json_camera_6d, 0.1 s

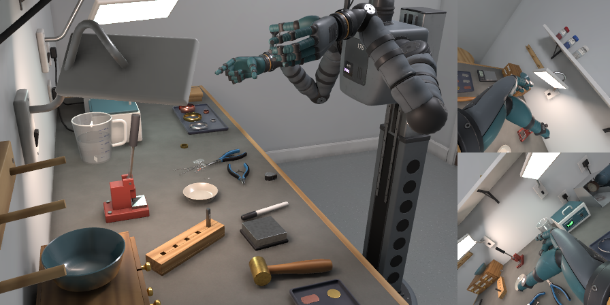R 22 -240 1438, -27 54 -79, -96 -14 24, 72, tips 15 -12 123, 16 105 124, 6 44 79, -10 39 71, -21 38 66. L 95 -241 968, -99 9 14, 7 -50 86, 96, tips 15 12 123, 21 -106 124, 4 -106 125, -13 -107 122, -28 -104 102. Camera 617, 0 -91 -41
{"right": {"position": [0.022, -0.240, 1.438], "rotation": [-0.021, -0.828, -0.560, -0.961, -0.137, 0.239], "gripper": 0.072, "thumb": [0.015, -0.012, 0.123], "index": [0.016, 0.105, 0.124], "middle": [0.006, 0.044, 0.079], "ring": [-0.010, 0.039, 0.071], "little": [-0.021, 0.038, 0.066]}, "left": {"position": [0.095, -0.241, 0.968], "rotation": [-0.151, -0.861, -0.486, 0.074, -0.500, 0.863], "gripper": 0.096, "thumb": [0.015, 0.012, 0.123], "index": [0.021, -0.106, 0.124], "middle": [0.004, -0.106, 0.125], "ring": [-0.013, -0.107, 0.122], "little": [-0.028, -0.104, 0.102]}}

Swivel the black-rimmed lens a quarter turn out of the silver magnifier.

{"right": {"position": [0.022, -0.240, 1.438], "rotation": [-0.020, -0.829, -0.560, -0.961, -0.137, 0.238], "gripper": 0.072, "thumb": [0.015, -0.012, 0.123], "index": [0.016, 0.104, 0.124], "middle": [0.006, 0.043, 0.075], "ring": [-0.010, 0.040, 0.066], "little": [-0.021, 0.039, 0.060]}, "left": {"position": [0.095, -0.241, 0.968], "rotation": [-0.150, -0.861, -0.485, 0.074, -0.499, 0.863], "gripper": 0.096, "thumb": [0.015, 0.012, 0.123], "index": [0.021, -0.106, 0.124], "middle": [0.004, -0.106, 0.125], "ring": [-0.013, -0.107, 0.122], "little": [-0.028, -0.104, 0.102]}}
